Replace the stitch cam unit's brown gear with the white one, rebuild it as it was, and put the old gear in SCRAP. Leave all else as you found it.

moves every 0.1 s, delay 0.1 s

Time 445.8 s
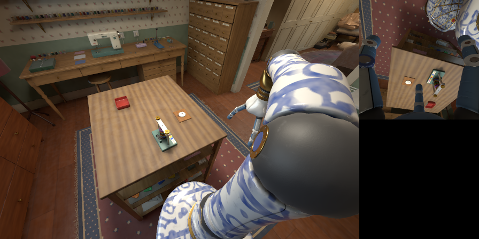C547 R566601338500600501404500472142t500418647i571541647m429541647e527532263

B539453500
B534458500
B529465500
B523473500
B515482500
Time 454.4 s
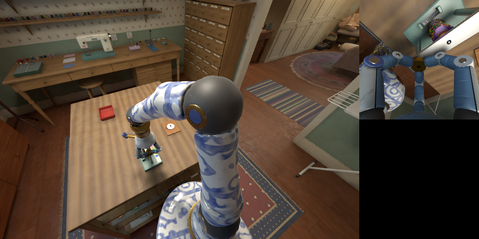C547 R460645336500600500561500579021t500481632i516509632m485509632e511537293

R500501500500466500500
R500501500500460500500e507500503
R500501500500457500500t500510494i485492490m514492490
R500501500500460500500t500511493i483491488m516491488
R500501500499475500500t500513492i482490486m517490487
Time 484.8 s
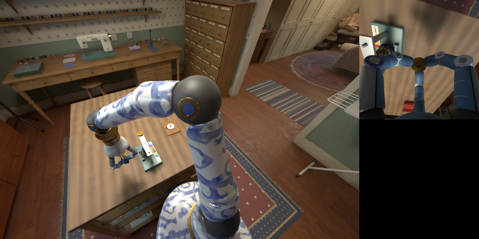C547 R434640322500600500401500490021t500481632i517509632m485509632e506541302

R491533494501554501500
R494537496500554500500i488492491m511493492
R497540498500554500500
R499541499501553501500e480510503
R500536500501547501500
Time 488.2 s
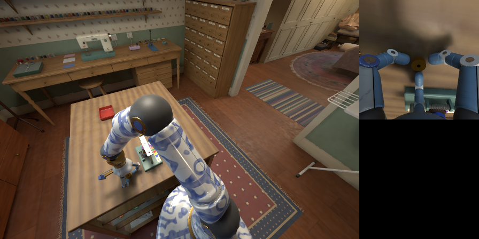C547 R430676320500600501490499599038t500473633i523513632m477513632e483553304

R500464500500510500500
R500455500500514500500
R500451500500516500500
R501449504500517500500
R504451510500518500500
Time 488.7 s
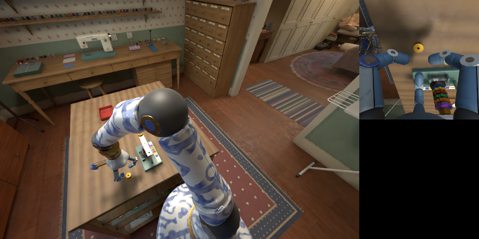C547 R430656320499600501509499600038t500473633i523513632m477514632e491545297

R507457521499520499500
R510465532499522499500
R512476541500521500500
R515486546500519500500
R516494549500518500500
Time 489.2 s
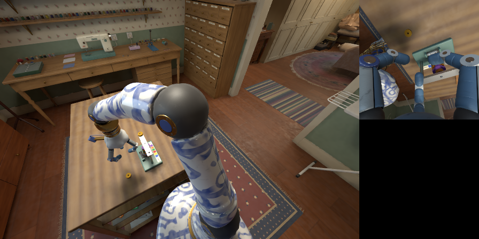C547 R434635333499600500544500590038t500473633i523513632m477514632e498540293

R516500550500517499500
R515502546501515499500
R514502540501513500500
R510501530501509500500
R507501521500506500500
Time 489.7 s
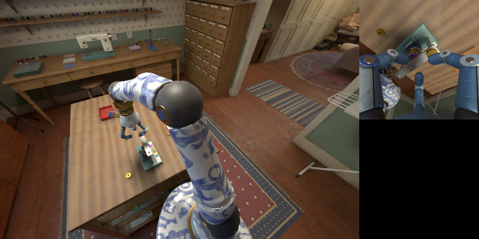C547 R443633357500600500568500573038t500473633i523513632m477514632e497545303

R503501510
R501501503501501500500
hold
hold
R500507500
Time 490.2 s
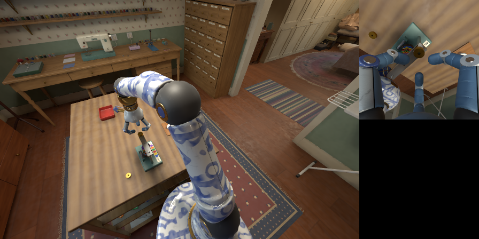C547 R444633363500600501572500569038t500473633i523513632m477514632e497546306

R500513500
R500521500
R500525500
R500522500e500504507
R500516500
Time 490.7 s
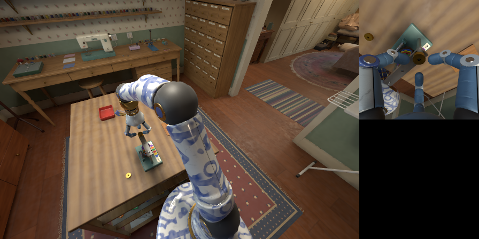C547 R444641363500600501572499569038t500473633i523513632m477514632e495548307

R501510500
hold
hold
Rt500503500i498499500m502499500
Rt500506500i496498500m504498500
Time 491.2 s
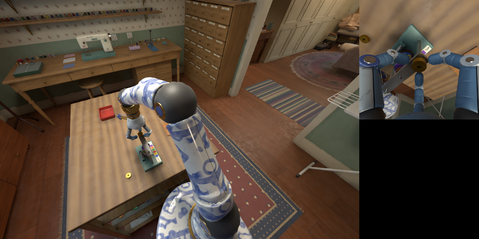C547 R444645363500600501572499569038t500473633i523513632m477514632e495549309

hold
Rt500504500i496498500m504498500
Rt500503500i496498500m504497500
Rt500503500i496498500m504497500
Rt500503500i496498500m504497500
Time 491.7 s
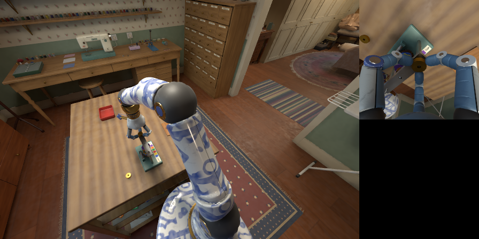C547 R444645363500600501572499569025t500480633i518510632m482510632e495549309

Rt500498500i500501500m504498500
Rt500504497i493496496m507496496
Rt500510493i486492490m513493490
Rt500511493i485491489m513492489
Rt500509494i487493491m512493491
Rt500509495
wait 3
R500500500500495500500
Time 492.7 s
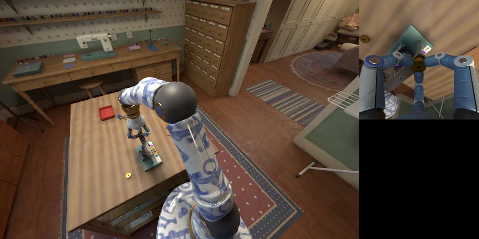C547 R444645363500600501572499569021t500481632i516509632m485509632e495549309

R500500500500488500500
R500500500500480500500
R500500500500473500500
R500500500500466500500
R500500500500460500500
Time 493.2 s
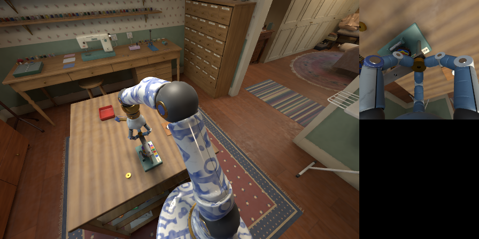C547 R444645363500600501545499589021t500481632i516509632m484508632e497549311

R500500500499458500500t500510494i487491490m514493490
R500500500499460500500t500511493i485490488m516492488
R500500499500474500500t500513492i483489487m518491486
hold
Rt500511493i485490488m516492488
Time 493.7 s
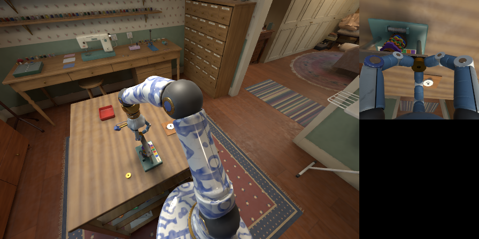C547 R444645363500600501488499599021t500481632i516509632m484508632e499550313

Rt500509494i487490490m514492490
R500500500500496500500t500508496i489492492m512494492
R500500500500476500500t500507496i490492493m511494493
R500500500500455500500i491493493m510495493
R501501500500445500500
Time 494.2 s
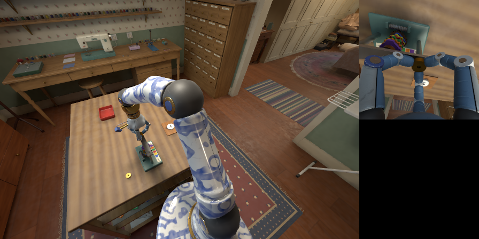C547 R444645363500600501473499596021t500481632i516509632m484509632e500550313

R501501499500443500500i489492492m511494492
R501500499499441500500t500508495m512493491
R501500500499442499500t500509495i488491491m513493491e512505512
R501500500500441500500t500508495
R501500500500441500500m512493491
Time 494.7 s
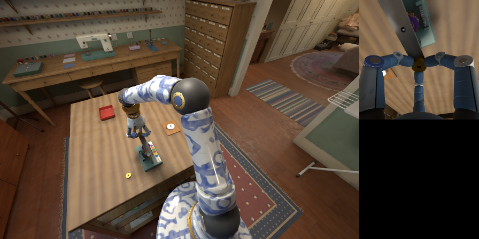C547 R444645363500600500401500516021t500481632i516509632m485509632e506552320

R501500500500441500500
R501500500500442500500
R501500500500442500500
R501500500500442500500
R501500500500441500500e512510513
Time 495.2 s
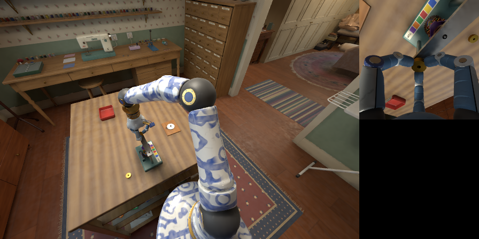C547 R444645363500600501430500429021t500481632i516509632m484509632e510555324

R501500501500442500500t500506497i491493494m509495494
R501500501499442500500t500502499i497498498m504498498
R501500501500447500500t500499500i501500500m499500500
R501501501500466500500t500499500i501500500
R500501500500486500500t500498500i502500500m499501500
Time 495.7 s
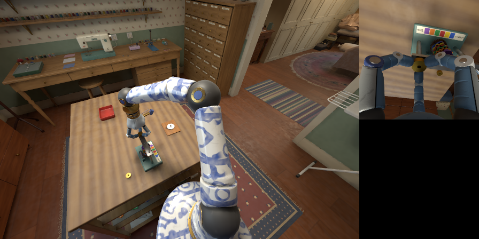C547 R444645363500600501532501405023t500480632i517510632m482509633e516561331

R500501500t500497499i502501499m500501499
Rt500496500i503501500m499502499
Rt500498500
R500501500500505500500t500499500m499502499
R500501500500525500500m499501500
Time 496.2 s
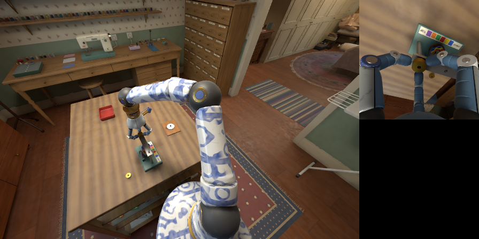C547 R444645363500600500538501407029t500476632i520511632m481511632e516561331

R500501500500547500500
R500501499500558500500i500501500
R500501499500560500500
R500501500500560500500e492491488
R500501500500560500500i501500500
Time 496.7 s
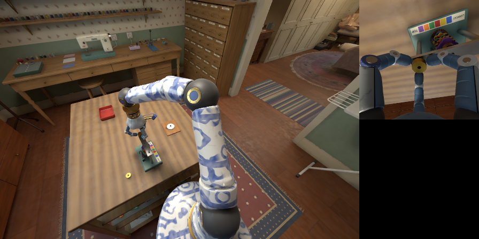C547 R444645363500600500461500408031t500476632i520512632m480511632e512556326

R500501500500560500500
R500500500501560500500
R500500500501561500500
R500501500500561500500
R500501500500561500500
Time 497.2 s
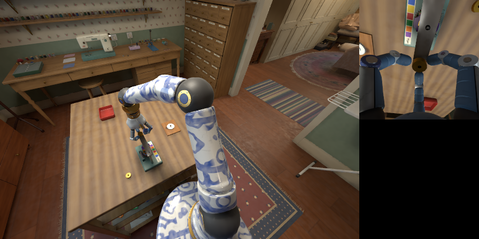C547 R444645363500600501400500492031t500476632i521512632m480511632e507552320

R501501500500560500500
R500501499500561500500
R500501500500561500500e493496492
R500501500500560500500
R500501500501560500500
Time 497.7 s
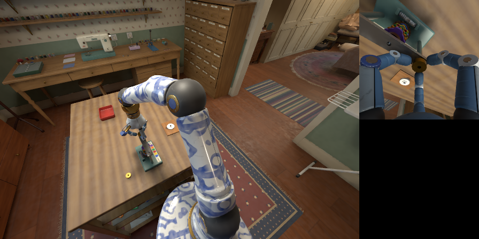C547 R444645363500600500449500586031t500476632i521512632m480511632e501550315

R500501500501561500500
R500501500500561500500
R501501500500560500500
R500501500500560500500
R500501499501561500500
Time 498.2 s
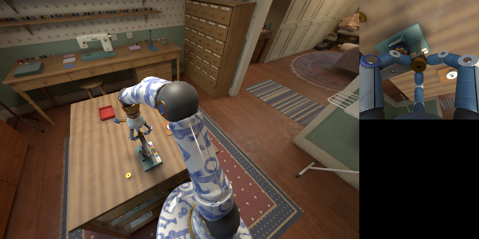C547 R444645363500600500553500585031t500476632i521512632m480511632e496549310

R500501500501560500500
R500501500500561500500
R500501500500561500500t500503500i498499500m502499500
R500501500500560500500t500505500i496498500m504498500
R500501499500556500500i496498500e495500493
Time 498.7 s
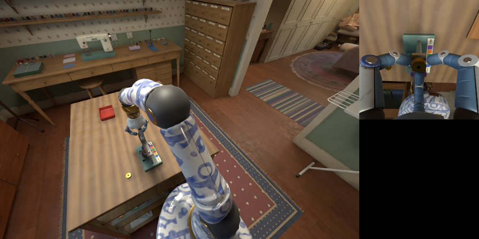C547 R444645363500600500600500491031t500477632i521511632m480511632e491549305

R500501500500536500500t500504500i496498500m504498500
Rt500499500i500501500m499500500
R500501500500502499500t500502498i495498497m505497497
Rt500506496i490495493m510493493
Rt500509494i487492491m513492490
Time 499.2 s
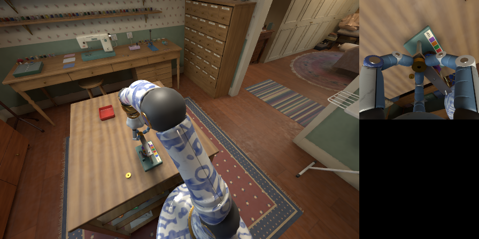C547 R444645363500600500581500441025t500480632i518510632m483511632e489549304

R501500500500496500500t500508495m512492491
R500500500500475500500i489493493m512493492
R500500500500453500500
R500500500500442501500
R500500500500439501500
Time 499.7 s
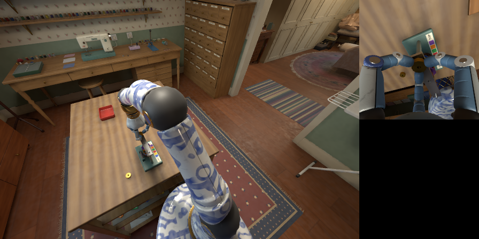C547 R444645363500600500596500471021t500481631i516509631m484509631e490549305

R500500500500439500500
R500500500500440500500
R500500500499440500500
R500500500499440500500
R500500500500439500500
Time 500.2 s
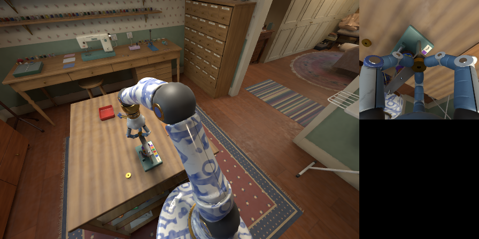C547 R444645363500600501569500572021t500481631i516509631m484509632e495549309

R500500500500440500500e513500509
R501500500500439500500
R501500500499439500500
R501500500499439500500
R500500500500440500500
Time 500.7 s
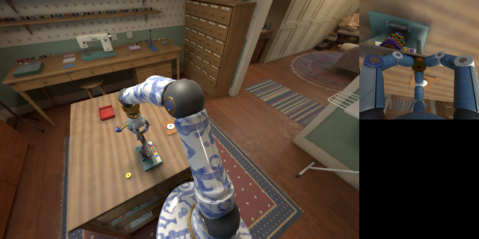C547 R444645363500600501467499594021t500481631i516509632m484509632e501550314

R501500499500439500500
R501500500500439500500
R501500500500439500500
R501500500500440500500e512506512
R501500500500439499500
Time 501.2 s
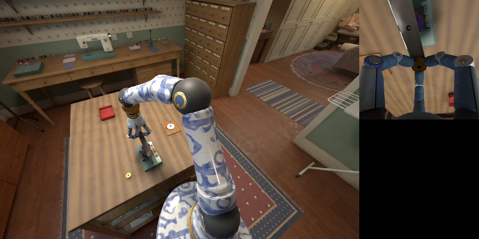C547 R444645363499600501400499502021t500481631i516509632m484509632e507552320

R501500500500439499500
R501500500500440500500
R501500500499439500500
R501500500499439500500
R501500500500440500500t500506497i492494495m509494494
